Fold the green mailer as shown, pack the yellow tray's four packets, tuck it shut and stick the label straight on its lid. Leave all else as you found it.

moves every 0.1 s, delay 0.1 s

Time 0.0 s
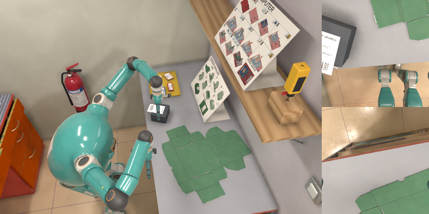C547 R469801426500600500499500600126t500425646i512574647m488574647e442756358 L481798521500600500500500400126t500575645i512426647m488426647e442753584

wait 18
Rt500501500i500499500m500499500 L501500500500498499500t500499500i500501500m500501500
R501500500t500509500i500491500m500491500 L508501502499488495500t500491500i500509500m500509500
R503500499t500512500i500488500m500488500 L516501505498478490500t500488500i500512500m500512500
R503500499t500511499i500489499m500489499 L519502506497474488500t500489500i500511500m500511500
R503500499t500508499i500490499m500490499 L520502505496473488500t500492500i500511500m500511500
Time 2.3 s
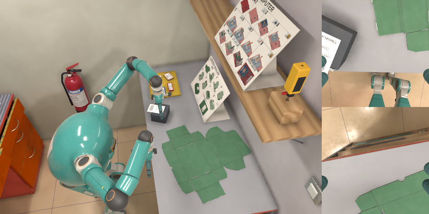C547 R469801426500600500499500600115t500433646i512565647m488565647e442756358 L484798522508600499518498402115t500567646i512435647m488435647e441753585

R503500499t500506500i500489500m500489500 L520502505494473488500t500494500i500511500m500511500
R503500499t500506500i500488500m500488500 L519502506493473488500t500494500i500511500m500511500
R503500499t500506500i500488499m500488499 L519502506492474488500t500494500i500511500m500511500e492500506
R503500499t500507500i500488494m500488494 L520502505490474488500t500493500i500511496m500511496
R503500499t500508500i500494497m500494497 L519502505489474488500t500492500i500511492m500511492
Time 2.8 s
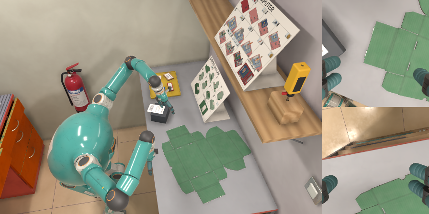C547 R471801425500600500499500600086t500445646i512548646m488548646e442757358 L496800525531595497561478424087t500556646i512451647m488451647e438754588

R503500499t500509499i500495494m500495494 L519503506488475489500t500492500i500506494m500506494
R503501499t500509495 L520502506487476489500t500491496i500502496m500502496
R503500499t500508494i500499499m500499499 L519502505486476489500t500491492
R503500499t500504501i500496498m500496498 L519503505485477488500t500499500i500502499m500502499
R503500499t500500501i500500499m500500499 L518502505485479489500t500494502i500506498m500506498
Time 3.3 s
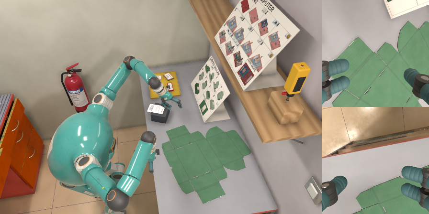C547 R473801425500600500499500600063t500458642i512538640m488538640e443757358 L507801527552585495580449468063t500542642i512462639m488462639e435757592

Rt500503498i500499500m500499500 L511501503490487494500t500498496i500500499m500500499
R501500500t500508497i500497500m500497500 Lt500495497i500501500m500501500
Rt500501496i500501500m500501500 L500500500500499499500t500501496i500497500m500497500
Rt500498497 L500500500t500501497
Li500498500m500498500
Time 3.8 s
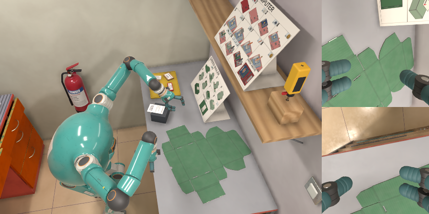C547 R474801425500600500499500600055t500464640i512536639m488536639e443757358 L513801528561579494578438493057t500538640i512464638m488464638e434759593

hold
R501500500
R504501501501501498500
R507503502502502497500
R511504504503503495500
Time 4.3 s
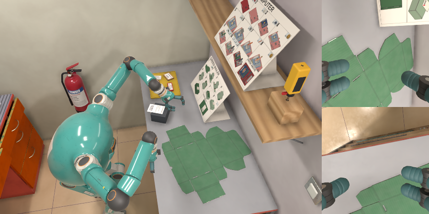C547 R474801425501600501500499600060t500461638i512538639m488538639e443757358 L513801528562579494578438493060t500539637i512462638m488462638e434759593

R516505505504505494500
R521505505505505492500
R524505506506506490500
R528505507507507489500
R531505507507507488500
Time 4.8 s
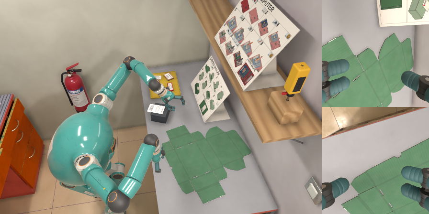C547 R485804427515599508508491599060t500461638i512538639m488538639e443759357 L513801528562579494578438493060t500539637i512462638m488462638e435759593

R534504507508506486500
R537502507510506484500
R539500506511506483500
R540498506511506482500
R540495506512505481500
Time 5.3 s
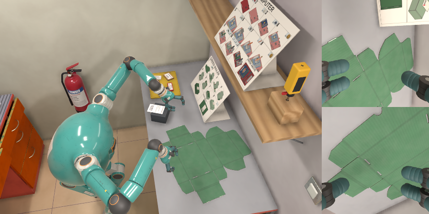C547 R502805431539590519515474595060t500461638i512538639m488538639e444764356 L513801528562579494578438493060t500539637i512462638m488462638e435759593

R539492506512503480500
R536490506512501479500e497509494
R532488506512498479500e496508494
R527486508512496479500e496510493
R521486509511494479500e497512494
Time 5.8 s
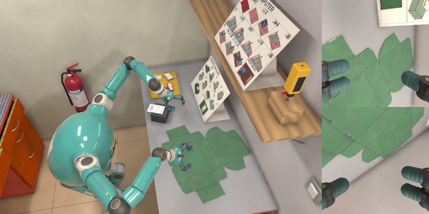C547 R526800435572561535503448585060t500461638i512538639m488538639e443769353 L513801528562579494578438493060t500539637i512462638m488462638e434759593

R514486511510491480500e497513494
R506486514509487481500e496510494
R499485517508485482500e496510494
R491486520507482484500e497509496 Le499497499
R484487522505479485500e499507498
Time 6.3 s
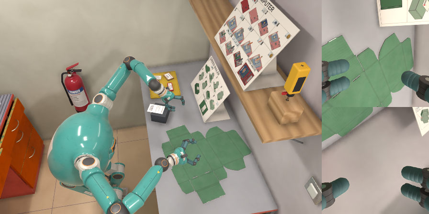C547 R533791442578524557466439572060t500461638i512538639m488538639e441775350 L513801528562579494578438493060t500539637i512462638m488462638e435759593

R476490523502477487500e499506498
R469496524499476489500e500503499
R464499523496475489500e501503500
R459503522492474489500e501503500
R456506519488474488500e502502501
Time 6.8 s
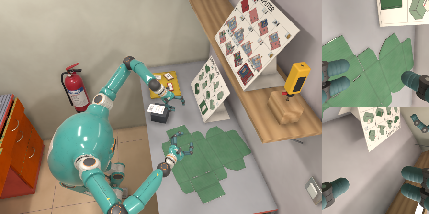C547 R518787456550508586426451547060t500461638i512538639m488538639e440778349 L513801528562579494578438493060t500539637i512462638m488462638e434759593

R456510515485475487500e502501501
R458513510482477486500e502498502
R463517504481479486500e502498502
R469521498479481487500e502500501
R478524491477485487500e502498502
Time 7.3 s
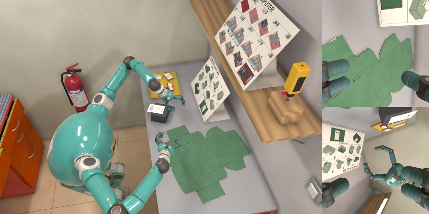C547 R494793464512529595403482518060t500461638i512538639m488538639e441778350 L513801528561579494578438493060t500539637i512462638m488462638e434758593

R487526485476489487500e502498502
R494524480475492487500e503499503
R501522476475495487500e503499503
R508520473476498487500e502499502
R513516471477500487500e502499502
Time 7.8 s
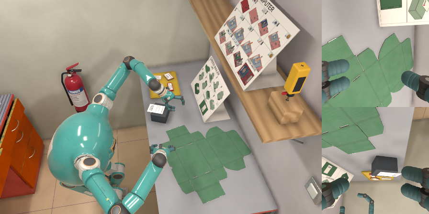C547 R487806456505564577400506501060t500461638i512538639m488538639e442777350 L513801528562579494578438493060t500539637i512462638m488462638e434758593

R517510470478503487500e502499502
R519505470479505487500e502498502
R520500470481507487500e502499502
R521496470483508488500e502499502
R520494471485508488500e501500501
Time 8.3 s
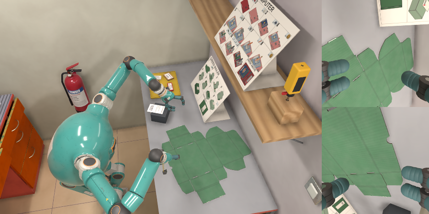C547 R497813436529587539405532498060t500461638i512538639m488538639e442777351 L513801528562579494578438493060t500539637i512462638m488462638e434758593

R518491473486509488500e501499501
R516489475488509489500e500499500
R515487478490509490500e501499501
R513488480492509492500e503500503
R510487483493507492500e501499501
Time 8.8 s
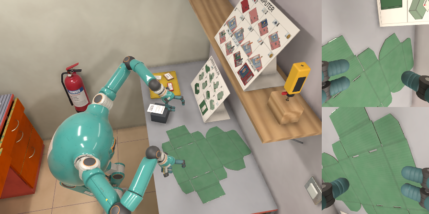C547 R507808421550586511414550503060t500461638i512538639m488538639e443776351 L513801528561579494578438493060t500539637i512462638m488462638e434759593

R508489485494506493500e500499500
R506492488495506495500e501501500
R504494491497505496500
R503495494498503497500
R502496497499501498500
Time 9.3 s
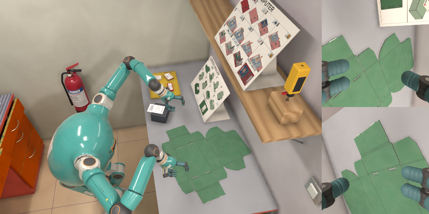C547 R511802413560580496420560507060t500461638i512538639m488538639e443776351 L513801528561579494578438493060t500539637i512462638m488462638e434758593

hold
hold
hold
B500499501
B499496503
B498492507
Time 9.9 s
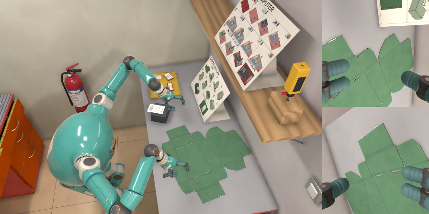C547 R512801412561579495422562507060t500461638i512538639m488538639e443776351 L513801528562579495578438493060t500539637i512462638m488462638e434758593

B498488510
B498484514
B497480517
B496477520
B495474522
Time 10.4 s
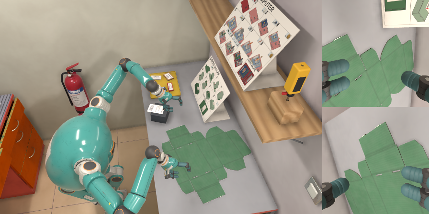C547 R513801411562579498421562503060t500461638i512538639m488538639e447776347 L509801527562579498579438497060t500539637i512462638m488462638e428758588

B495471524
B495468527
B495467528
B495466529
B494464531
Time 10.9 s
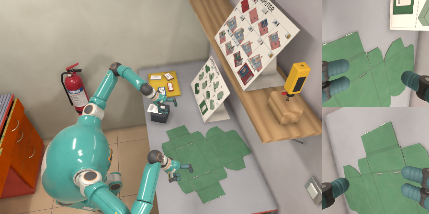C547 R516801408561579504421562495060t500461638i512538639m488538639e457776339 L500801523562579504578438505060t500539637i512462638m488462638e414758577

B494463532
B494462532
B494462532
B494463531
B495464531
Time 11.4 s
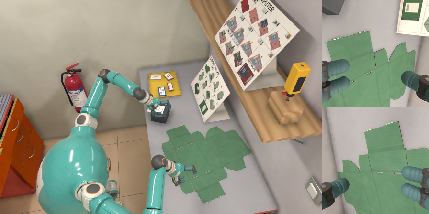C547 R521801406561579511423562486060t500461638i512538639m488538639e470776330 L490801518561579511577438514060t500539637i512462638m488462638e398758561

B495465530
B495467528
B495468527
B495471525
B495474522
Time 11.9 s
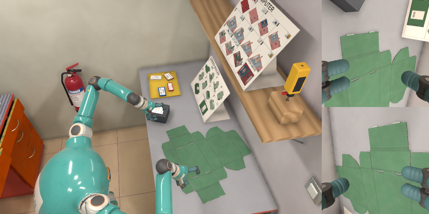C547 R525801404559579518425562477060t500461638i512538639m488538639e483776323 L482801512559579518575438523060t500539637i512462638m488462638e386758544

B496478519
B497481517
B498484514
B498488510
B498491507
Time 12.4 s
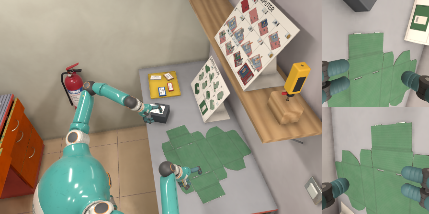C547 R527801404558579522426562472060t500461638i512538639m488538639e492776320 L478801509558579522574438528060t500539637i512462638m488462638e379758533

hold
hold
hold
hold
hold
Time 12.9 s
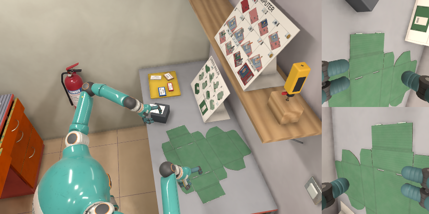C547 R528801404557579522427562472060t500461638i512538639m488538639e493776319 L477801508558579522573438529060t500539637i512462638m488462638e378758531

hold
hold
hold
R519512507 L523512508
R539524513 L546524516
R548530516 L556530520
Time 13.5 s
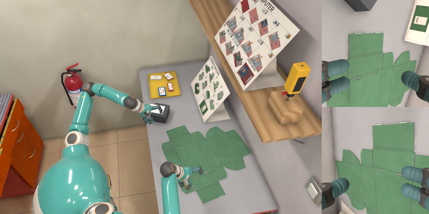C547 R530803405558579523427562472060t500461638i512538639m488538639e494777320 L481802509558578522573438529060t500539637i512462638m488462638e381759531

R546528516 L555528520e544511491
R545528515 L553527519e544512488
R545528515 L553527519e544517486
R546529515 L554528519e546523483
R545528515 L554528519e548525478
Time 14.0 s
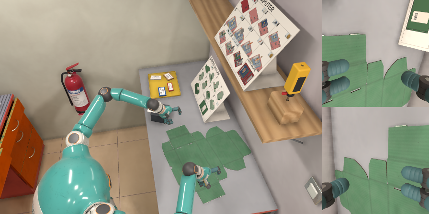C547 R556819413557579522426561472060t500461638i512538639m488538639e499787331 L511818519557579522574439529060t500539637i512462638m488462638e405766525

R540524514500500499500 L548524517e542523476
R536522512 L543521515501500499500
R528517510 L534517512
R514508505 L518508506
hold
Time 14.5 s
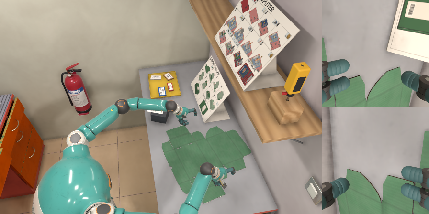C547 R578832419557579522426561471060t500461638i512538639m488538639e502794345 L536832527557579522574439529060t500539637i512462638m488462638e428780511

hold
R500499501500500500500
hold
hold
hold
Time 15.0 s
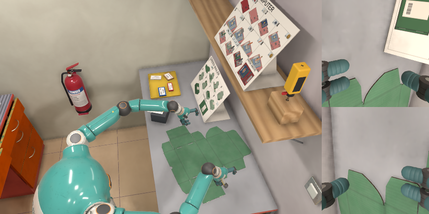C547 R579832420557579522427562471060t500461638i512538639m488538639e502794346 L537832527557579522573438529060t500539637i512462638m488462638e429781510

R505514497 L502515496
R509527494 L504529493
R507529495 L504530494
R502519498 L502519498
R499509500 L500509500
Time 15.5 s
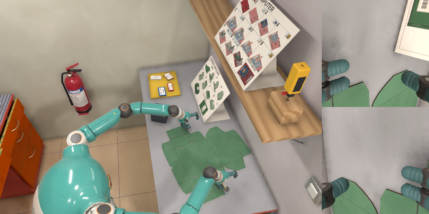C547 R581841418557579522426561471060t500461638i512538639m488538639e502798346 L539841525557579522573438529060t500539637i512462638m488462638e431785508

R499503500
hold
L500501500
hold
hold
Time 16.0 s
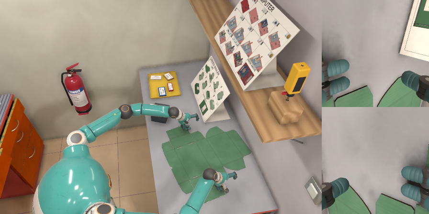C547 R581843418557579522427562471060t500461638i512538639m488538639e501800346 L539843525558579522573438529060t500539637i512462638m488462638e431787508

R500502500 L500502500
R500504500 L500504500
R500504500 L500504500
hold
hold
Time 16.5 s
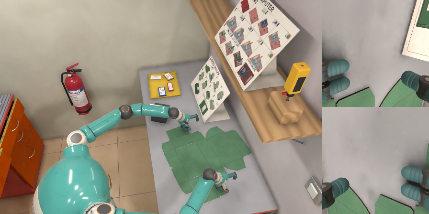C547 R581844418557579522427562472060t500461638i512538639m488538639e501800346 L538845525558579522573438529060t500539637i512462638m488462638e431787508

hold
L500502500
L500504500
Ri500501500m500501500
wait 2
R496502499 L496502498m500499501
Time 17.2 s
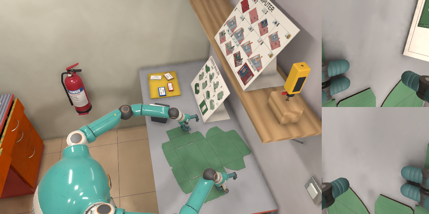C547 R581844418557579522426561472060t500461638i512537639m488537639e501800346 L538845525557579522573438529059t500539637i512463638m488463638e431788508

R490502496 L492502496i500499501
R483502492i500502500m500502500 L489502496
R477502490e497495476 L487502495
R474502489 L487502495i500498500m500497500
R474501489 L487502495
